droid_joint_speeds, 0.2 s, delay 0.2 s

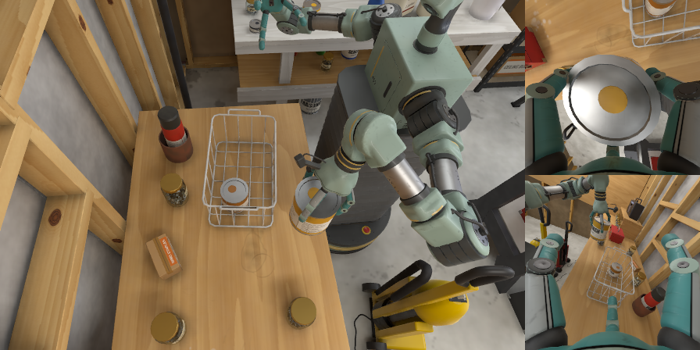R joints 64 34 -15 107 -90 89 -127, 451 -85 377, 2 99 -13, 99 -3 -12, 142, tips 0 -82 147, 71 41 147, -71 41 147. L joints 122 73 -86 119 -140 142 -86, 403 418 255, 30 16 -94, 27 -96 -8, 102, tips 0 59 146, 49 -29 147, -53 -30 147. Torso joints 364. Camera 585 720 951, -8 -49 -87, -99 10 3

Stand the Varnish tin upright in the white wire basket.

[0.00, 0.00, 0.00, 0.01, 0.00, 0.00, 0.01, 0.00, 0.000, 0.000, 0.000, 0.000, 0.000, 0.000, 0.000, 0.000, 0.000, -0.14, -0.59, 0.09, -0.31, 0.10, -0.14, 0.17, 0.39, 0.000, 0.000, 0.000, 0.000, 0.000, 0.000, 0.000, 0.000, 0.000, 0.000]
